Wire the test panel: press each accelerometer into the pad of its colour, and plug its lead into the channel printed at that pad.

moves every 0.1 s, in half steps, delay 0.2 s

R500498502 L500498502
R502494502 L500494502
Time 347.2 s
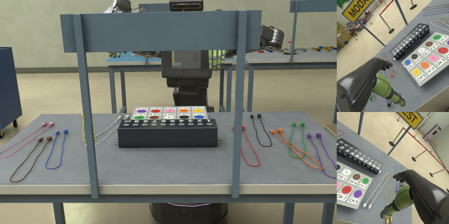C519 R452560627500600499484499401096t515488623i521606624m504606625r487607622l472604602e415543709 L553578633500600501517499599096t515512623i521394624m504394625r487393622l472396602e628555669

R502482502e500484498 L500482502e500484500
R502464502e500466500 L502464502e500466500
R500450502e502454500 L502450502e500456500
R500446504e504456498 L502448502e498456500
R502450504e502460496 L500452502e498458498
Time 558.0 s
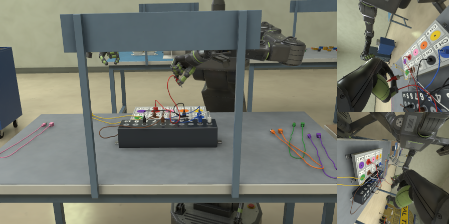C519 R439572631521550416597499524013t515527624i515566625m506543574r490540566l478539559e440547727 L507585581439579494527513405001t518466607i519445609m507455562r490456555l478458550e616555567

L436540423479514543500e441560518
L456546416481512539500t504472478e444550518
L472542424483512533500e444540520
L486538451488508521500t503474480i507529475
L496534480
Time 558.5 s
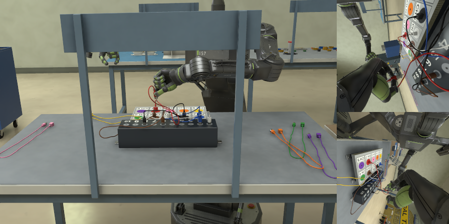C519 R439571631521550416597499524013t515527624i515566625m506543574r490540566l478539559e440548727 L487593563414551493510503401001t518465607i518444609m507455562r490456555l478458550e598569571

L500518494498500502500
Lt502477483i506526479m500500499r500500499l500499500
Lt502481487i505523483m500499498r500499498l500499499
Lt501485490i504520487
Lt501486491i504518488m499500500r500500499
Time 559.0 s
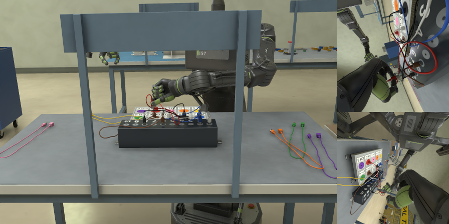C519 R439571631521550416597499524013t515527624i515566625m506543574r490540566l478539559e440548727 L485599559411545494507500400001t518465607i519445609m507454562r490456555l478458550e592574573

Lm500501501r500500501l500501501
L504506502
L504520502502500502500
L504534502
L504542502502500502500
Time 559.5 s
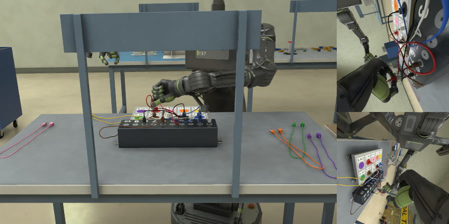C519 R439571631521550416597499524013t515527624i515566625m506543574r490540566l478539559e440548727 L485600559411545494507500400001t518466607i518445609m507455561r490456555l477458550e592574573

L504538502502500502500
L504530502
L504520502
L504514502
L502510502
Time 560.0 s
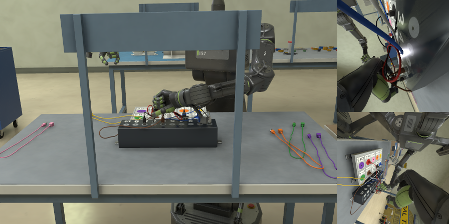C519 R439571631521550416597499524013t515527624i515566625m506543574r490540566l478539559e440548727 L485610559410544495507502400001t517466607i519445609m507455561r490456555l477458550e591579576

L502508500
L504506500
L504502500t502484490i504519487m500500501r500501500l501500500
Lt502485491i504518488
Lt502482489i504520486
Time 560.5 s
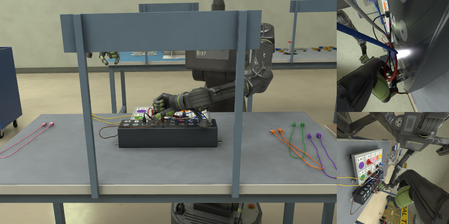C519 R439571631521550416597499524013t515527624i515566625m506543574r490540566l478539559e440548727 L485612559410544495507502400001t517466607i518445609m507455561r490456555l477458550e590581577

Lt503479487i505522484
L504502500t503475483i506526479
L504506498t504473480i507527476
L504510498t505471478i508529474
L504512498
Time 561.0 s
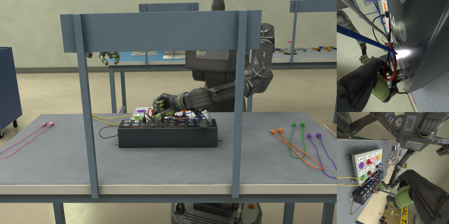C519 R439571631521550416597499524013t515527624i515566625m506543574r490540566l478539559e440548727 L485613559410544495507502400001t517466607i519445609m507455562r490457556l478458550e590581577

L504512498
L504514500i508530473
L502516500
L502520498
L504522498
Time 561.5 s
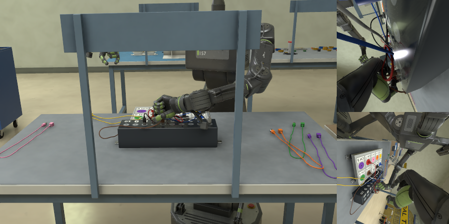C519 R439571631521550416597500524013t515527624i515566625m506543574r490540566l478539559e440548727 L485614559410543495507502400001t517465606i518444609m507455562r490457556l478458550e589582577

L504524498
L502526498e496502506
L502528498
L504532498
L504534498
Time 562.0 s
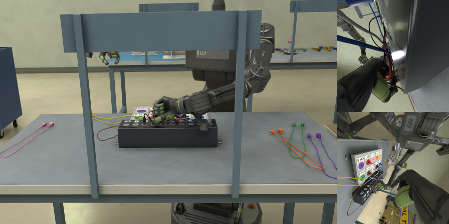C519 R439571631521550416597500524013t515527624i515566625m506543574r490540566l478539559e440548727 L485615558410543495507502400000t517464606i518443609m506455561r490457556l478458550e588581578

L502536498
hold
L500500500500500500500
hold
L500502500
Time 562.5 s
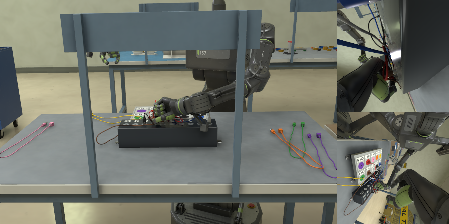C519 R439571631521550416597500524013t515527624i515566625m506543574r490540566l478539559e440548727 L486616558410543495507502400000t515463605i518442609m506455560r490457556l478458550e587581578

hold
hold
hold
L504500504t505475482i508530476m500500502r500500501l500500501
L504498504t503484491i504520487m500501505r500500503l501502502
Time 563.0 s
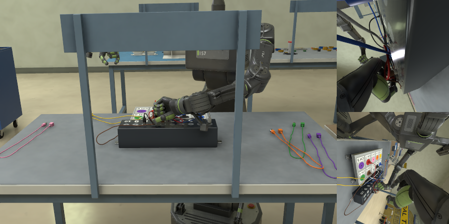C519 R439571631521550416597499524013t515527624i515566625m506543574r490540566l478539559e440548727 L485615558410543495507502400000t517464605i518443609m506455561r490457556l478458550e588581578

Lt502499498i501502496m500502510r500503505l501502504
L504496502t501507502i499492499m500500509r500503508l501502505
L518486503t501508502i499491499m500499509l500501504
L532472506t500508502i499492499m500499506r500500504
L548454506t499503500i499497500m500499506r500500502l500500502
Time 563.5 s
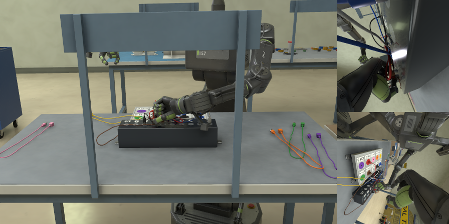C519 R439571631521550416597499524013t515527624i515566625m506543574r490540566l478539559e440548727 L486615558410543495507502400004t518467606i518439607m506457569r490460562l479461555e589581577

L558438504t500500499i500501500m500500503r500500502e572482481
L554430504m500500501l500500502
L542430505500500500500t500499499m500501499
L526444504l501500502
L516462501m500500499
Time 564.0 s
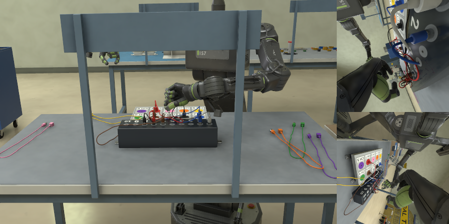C519 R439571631521550416597500524013t515527624i515566625m506543574r490540566l478539559e440548727 L498601559410543494507502400011t518472607i518435608m506456576r490460566l478461558e605579573

L508480501
hold
hold
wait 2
Lt500500502i499498503
Lt501507509i498491511
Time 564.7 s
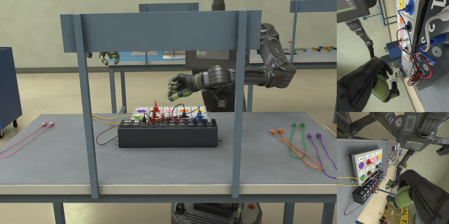C519 R439571631521550416597499524013t515527624i515566625m506543574r490540566l478539559e440548727 L501594559410543494507502400010t517471606i518435607m506456574r490460566l479461560e609576572

Lt501521517i497476517
Lt500533516i498468513
Lt498533507i500473505
Lt497520500i501483499
Lt498510498
Lt498504499
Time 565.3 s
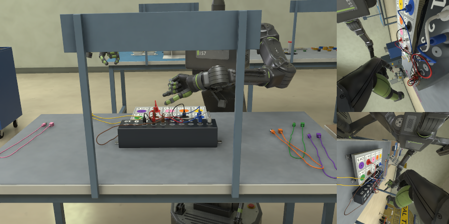C519 R439571631521550416597499524013t515527624i515566625m506543574r490540566l478539559e440548727 L501594559410543495507502400059t518503625i515402625m506456574r490460566l479461560e609576572

hold
L516498503504498496500t500488502i500511502
L538498505511492489500
L566498507517486481500t500485501i500513501e562484497
L590498509526480474500t500490500i500511500e584478500
